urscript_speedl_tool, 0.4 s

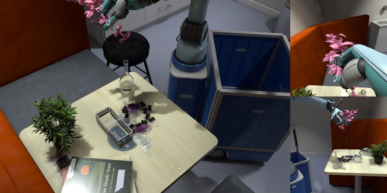R -137 507 826, -60 71 -36, -50 1 86, 16, tips 18 38 147, 27 68 147, 7 76 149, -12 51 67, -26 50 60. Camera 1625, 1 73 69, 100 -2 0

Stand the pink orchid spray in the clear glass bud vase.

speedl(in_tool([-0.121, 0.056, -0.035, 0.05, -0.04, -0.05]), a=5)
rq_move(253)
set_thumb([0.000, 0.000, 0.000])
set_index([0.000, 0.000, 0.000])
set_middle([0.000, 0.000, 0.000])
set_ring([0.000, 0.000, 0.000])
set_little([0.000, 0.000, 0.000])
